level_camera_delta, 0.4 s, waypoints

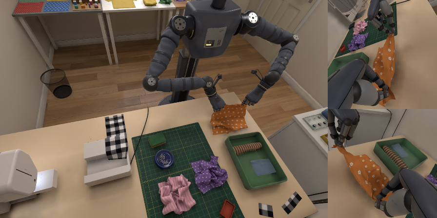R 405 813 614, 18 97 16, 68 0 -73, 0, tips 15 36 125, 17 50 125, 7 45 63, -10 43 56, -22 42 51. L 601 811 665, -4 100 5, 73 0 68, 0, tips 12 -39 125, 16 -52 126, 6 -45 62, -10 -43 56, -22 -42 51. Base. Camera 1677, 6 81 58, 100 -8 0

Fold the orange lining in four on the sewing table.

R495525525500501500500t503526490i505477488m500500500l500500500 L495525525502501502501t504486495i502513495m500500500r500500500l501501500 B500500500
